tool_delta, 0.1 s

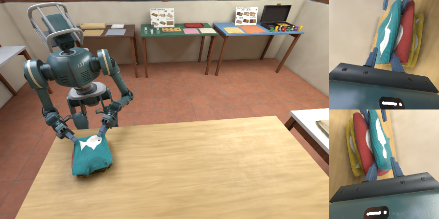R -504 742 498, 79 28 -54, 11 -94 -32, 36. L -378 743 538, -29 28 -91, -12 94 33, 36. Base. Camera 842, 0 70 72, 100 -1 0

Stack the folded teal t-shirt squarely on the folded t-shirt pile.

R500501493500500500500 L501499493500500500500 B500500500
